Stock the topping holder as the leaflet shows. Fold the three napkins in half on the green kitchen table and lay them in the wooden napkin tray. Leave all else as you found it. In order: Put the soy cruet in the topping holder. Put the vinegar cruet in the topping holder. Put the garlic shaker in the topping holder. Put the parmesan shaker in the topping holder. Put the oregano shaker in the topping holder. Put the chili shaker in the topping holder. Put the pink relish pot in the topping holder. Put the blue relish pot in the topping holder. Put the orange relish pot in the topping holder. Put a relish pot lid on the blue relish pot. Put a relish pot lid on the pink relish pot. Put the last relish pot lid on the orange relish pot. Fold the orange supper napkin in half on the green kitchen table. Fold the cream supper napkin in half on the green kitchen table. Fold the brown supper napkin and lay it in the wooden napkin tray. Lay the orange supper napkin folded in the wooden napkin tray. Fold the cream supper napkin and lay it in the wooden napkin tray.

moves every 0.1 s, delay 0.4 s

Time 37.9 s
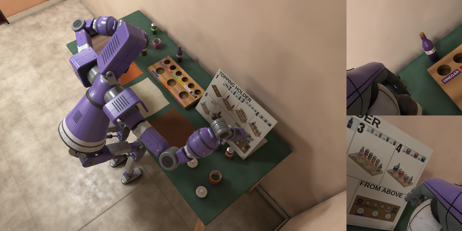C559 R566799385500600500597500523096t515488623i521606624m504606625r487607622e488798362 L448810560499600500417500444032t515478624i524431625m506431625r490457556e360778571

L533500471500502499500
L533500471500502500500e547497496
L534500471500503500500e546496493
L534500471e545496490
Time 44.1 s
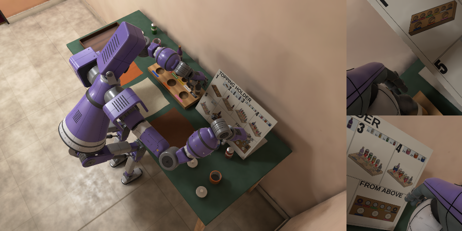C559 R566799385500600500597500523096t515488623i521606624m504606625r487607622e488798362 L530823488500600500408500460066t515494624i524413626m506413626r490459566e450778528

L499468504e496478498
L497470509e493476502
L493480520500498500500e490482511
L489489530500497500500e487494522
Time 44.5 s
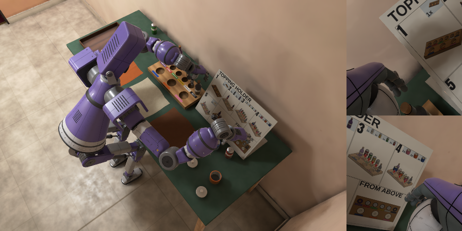C559 R566799385500600500597500523096t515488623i521606624m504606625r487607622e488798362 L530809488500600500408501460068t515495624i524412626m506412626r490459566e449767527

L487497538499497500500
L486500541499497501500
L485500542500496501500
L485500543500496500500
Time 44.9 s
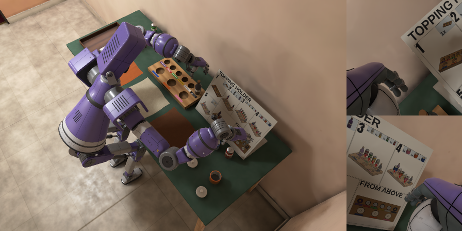C559 R566799384500600500597500523096t515488623i521606624m504606625r487607622e488798362 L528796494500600501409501459068t515495624i524412626m506412626r490459566e445758531

L484501545500496500500
L484501545500496500500e477501525
L485501544500496501500
L485500543500496500500
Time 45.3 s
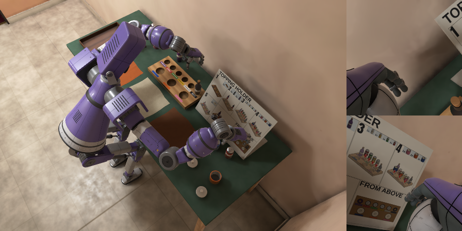C559 R566799385500600500597500523096t515488623i521606624m504606625r487607622e488798362 L523796509500600500411500455068t515495624i524412626m506412626r490459566e439760540

L485500542500496500500
L486500539500497500500
L487500539500497501500e481502514
L487500537500497500500e480500513
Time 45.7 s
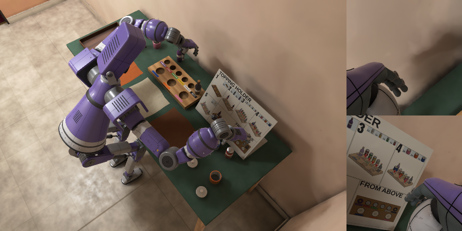C559 R566799385500600500597500523096t515488623i521606624m504606625r487607622e488798362 L516796530500600500414500449068t515495624i524412626m506412626r490459566e427762554

L487501535500496500500
L488502533500497500500
L490504529500497500500
L492508524
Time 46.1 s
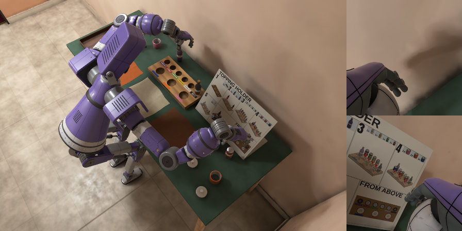C559 R566799384500600500597500523096t515488623i521606624m504606625r487607622e488798362 L510796547500600499416500445068t515495624i524412626m506412626r490459566e418763560

L495516515
L497521509501499500500
L499516503
hold
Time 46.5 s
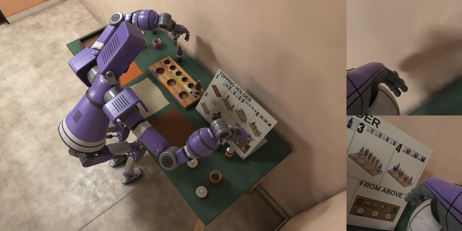C559 R566799385500600500597500523096t515488623i521606624m504606625r487607622e488798362 L505798559500600499419500441068t515495624i524412626m506412626r490459566e412765564

hold
L500499500
hold
hold
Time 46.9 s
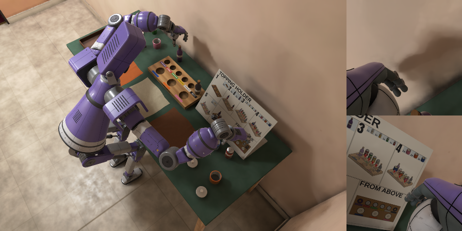C559 R566799385500600500597500523096t515488623i521606624m504606625r487607622e488798362 L504804563500600500420500441068t515495624i524412626m506412626r490459566e411769565

L500510500
L500520500e498506502
L500528500
L500530500
L501531500
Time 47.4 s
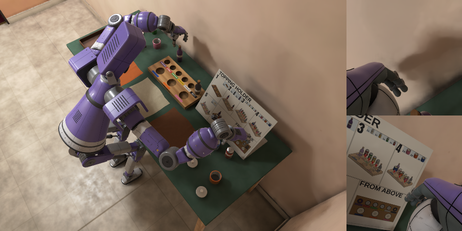C559 R566799385500600500597500523096t515488623i521606624m504606625r487607622e488798362 L504804563500600500420500441068t515495624i524412626m506412626r490459566e411769565

L500531500
L500529500
L500524500
L500514500
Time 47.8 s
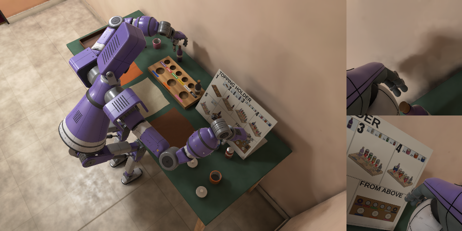C559 R566799385500600500597500523096t515488623i521606624m504606625r487607622e488798362 L504817563500600500420500441068t515495624i524412626m506412626r490459566e411774566

hold
hold
hold
Lt500494500i500505500m500506500
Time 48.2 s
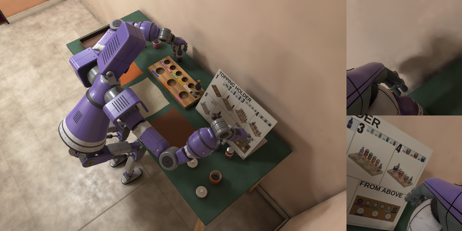C559 R566799385500600500597500523096t515488623i521606624m504606625r487607622e488798362 L504827563500600500420500441068t515495624i524412626m506412626r490459566e410779567

Lt500488500i500510500m500511500
Lt500488500i500511500m500512500
Lt500489500i500512500m500512500
Lt500490500i500512500m500511500
Lt500491500i500506500m500506500
Lt500502500m500501500
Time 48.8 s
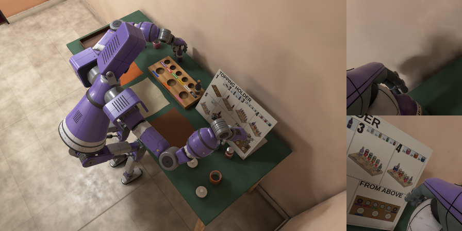C559 R566799385500600500597500523096t515488623i521606624m504606625r487607622e488798362 L504827563500600500420500441058t515490624i524417626m506417626r490459566e410780567

Lt501494499i499504499m500504498r500500499
Lt501486497i499508498m500509497r500500497
Lt502479494i498510497m500511496
Lr500500497
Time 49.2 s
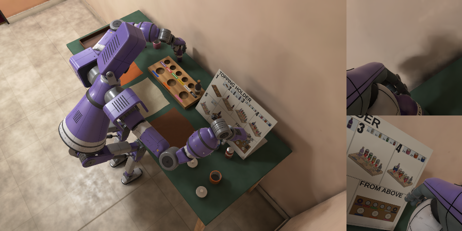C559 R566799385500600500597500523096t515488623i521606624m504606625r487607622e488798362 L504827563500600500420500441036t515480625i524429626m506429626r490459566e410780567

Lt501478494i499512497m499512496r500500497
hold
Lr500500497
hold
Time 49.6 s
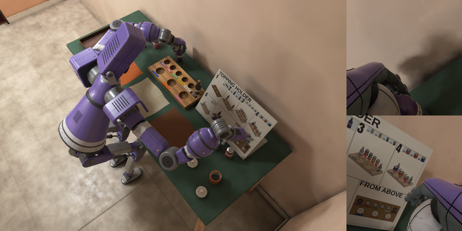C559 R566799385500600500597500523096t515488623i521606624m504606625r487607622e488798362 L504827563500600500420500441033t516478624i524430625m506430625r490459563e410780567

L500495500r500499497e502494499
L500487500
L500480500
L500477500r500499498
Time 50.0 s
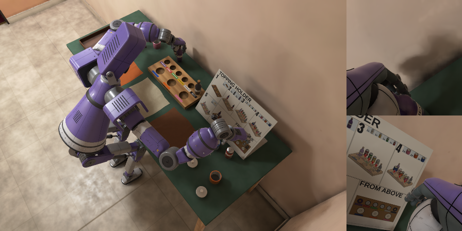C559 R566799385500600500597500523096t515488623i521606624m504606625r487607622e488798362 L504827563500600500420500441032t515478624i525431625m506431625r490459559e410780567

L499476500500500501500
L497476498
L491482496
L484489492
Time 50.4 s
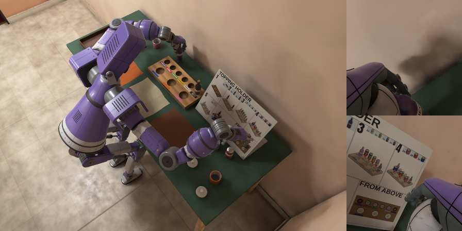C559 R566799384500600500597500523096t515488623i521606624m504606625r487607622e488798362 L504822563500600500420500441032t515478624i525431625m506431625r490458557e410777566

L477496489e481496507
L475499487e480497507
L474500487e481497506
L475499488
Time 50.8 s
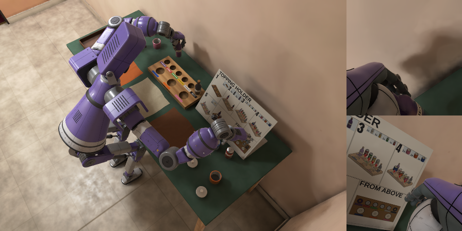C559 R566799384500600500597500523096t515488623i521606624m504606625r487607622e488798362 L502814562499600500420500441032t515478624i525431625m506431625r490457556e410773567

L476501489
L480503490
L485507493
L492511496
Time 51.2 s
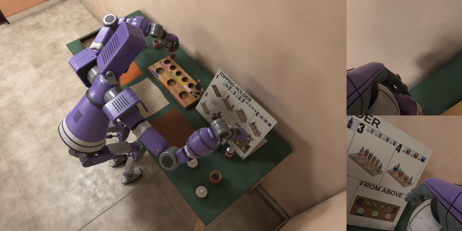C559 R566799385500600500597500523096t515488623i521606624m504606625r487607622e488798362 L491813557500600500420500441032t515478624i525431625m506431625r490457556e402772569

L497512498
hold
hold
L500499500
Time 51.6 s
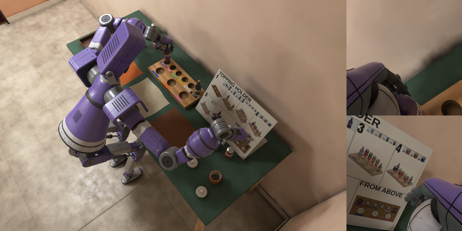C559 R566799384500600500597500523096t515488623i521606624m504606625r487607622e488798362 L483815553500600500420500441032t515478624i525431625m506431625r490457556e396773571

hold
L500501500
L500503500
L499505500
L499506500
L500507500
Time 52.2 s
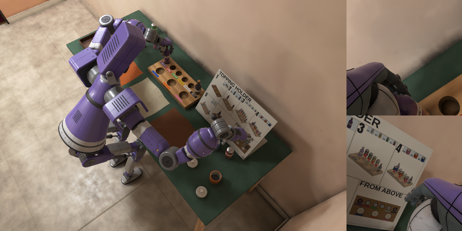C559 R566799385500600500597500523096t515488623i521606624m504606625r487607622e488798362 L483818553499600500420500441032t515478624i525431625m506431625r490457556e395774571

L500507500500500499500
L500507500
L500507500
L500506500
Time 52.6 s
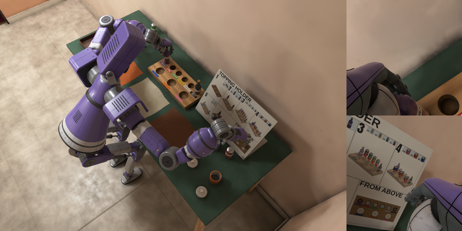C559 R566799385500600500597500523096t515488623i521606624m504606625r487607622e488798362 L483820553499600500420499441032t515478624i525431625m506431625r490457556e395775571

L500505500
L499504500e500499500
Le499497500
hold
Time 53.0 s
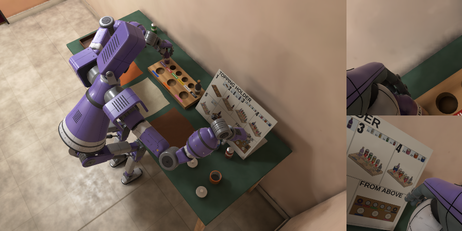C559 R566799385500600500597500523096t515488623i521606624m504606625r487607622e488798362 L483823553500600500420500441032t515478624i525431625m506431625r490457556e394777572

hold
hold
Lt500489498i499506499m500506499
Lt499500500i500501500m500501500
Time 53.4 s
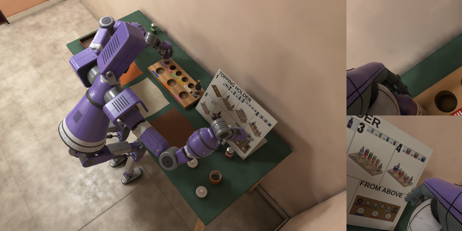C559 R566799385500600500597500523096t515488623i521606624m504606625r487607622e488798362 L483824553500600500420500441032t515478624i525431625m506431625r490457556e394777572

Lt500501500i500499500m500499500
Lt500501500i500498500m500498500
Lt500501500i500497500m500498500
Lt500502500i500497500m500497500
Lt500508500i500491500m500491500r500501504
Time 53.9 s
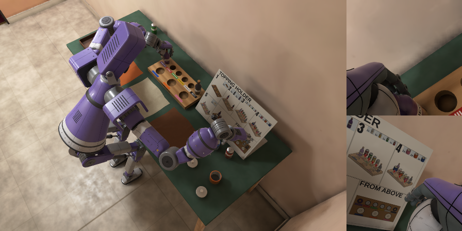C559 R566799384500600500597500523096t515488623i521606624m504606625r487607622e488798362 L483824553500600500420500441035t515480624i525431625m506430626r490457556e394777572

Lt500512500i499486500m500486500r500501505
Lr500501505
Lt500505500r500501506
Lm501498500r500501505
Lr500501504
